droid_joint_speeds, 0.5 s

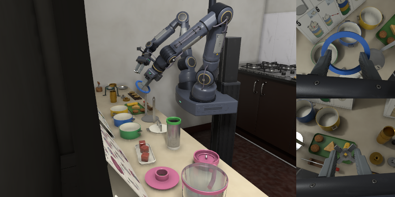R joints -20 1 -36 124 31 29 99, 430 -241 257, 53 37 -76, 57 -82 0, 33. L joints -36 0 -51 122 25 30 106, 432 242 271, 53 -37 -77, -58 -82 0, 53. Torso joints 513. Base. Camera 547 1393 572, -11 -94 -31, -99 13 -3

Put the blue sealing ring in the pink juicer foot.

[0.00, 0.00, 0.00, 0.00, -0.01, 0.00, 0.01, 0.76, 0.00, 0.00, 0.00, 0.00, 0.00, 0.00, 0.00, 0.48, 0.000, -0.121, 0.304, 0.143]
